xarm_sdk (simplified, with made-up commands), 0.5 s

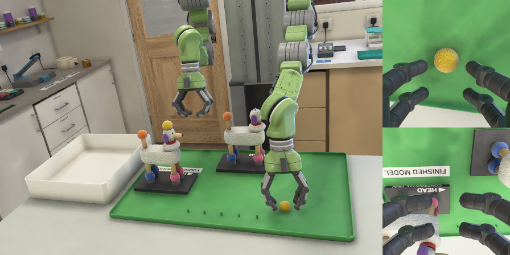R 443 -139 197, 21 0 -98, 1 100 0, 27, tips 18 -21 131, 18 22 131, -18 21 131, -18 -21 130. L 680 170 44, 20 3 -98, -17 99 0, 43, tips 19 29 147, 18 -29 146, -18 -29 147, -18 29 147. Base. Camera 1502 264 647, -85 -34 -40, -31 94 -15
right.set_servo_cartesian([443.3, -139.4, 196.6, 179.8, 12.1, 179.3])
right.set_gripper_position(181)
right.move_thumb(18.4, -21.3, 130.5)
right.move_index(18.4, 21.6, 130.8)
right.move_middle(-18.4, 21.4, 130.5)
right.move_ring(-18.4, -21.4, 130.4)
left.set_servo_cartesian([680.5, 170.4, 43.7, -179.9, 11.6, -170.1])
left.set_gripper_position(287)
left.move_thumb(18.5, 29.4, 146.8)
left.move_index(18.4, -29.2, 146.4)
left.move_middle(-18.4, -29.2, 146.7)
left.move_ring(-18.4, 29.1, 146.7)
base.move(0.0, 0.0, 0.0)

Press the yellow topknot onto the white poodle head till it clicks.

right.set_servo_cartesian([443.4, -139.5, 196.5, 179.8, 12.1, 179.3])
right.set_gripper_position(182)
right.move_thumb(18.4, -22.0, 130.6)
right.move_index(18.4, 21.1, 131.2)
right.move_middle(-18.4, 21.2, 130.4)
right.move_ring(-18.4, -22.0, 130.2)
left.set_servo_cartesian([681.5, 170.3, 32.5, -180.1, 12.0, -170.2])
left.set_gripper_position(282)
left.move_thumb(18.5, 28.0, 146.8)
left.move_index(18.4, -28.3, 146.4)
left.move_middle(-18.4, -27.8, 146.7)
left.move_ring(-18.4, 27.7, 146.6)
base.move(0.1, 0.0, 0.0)
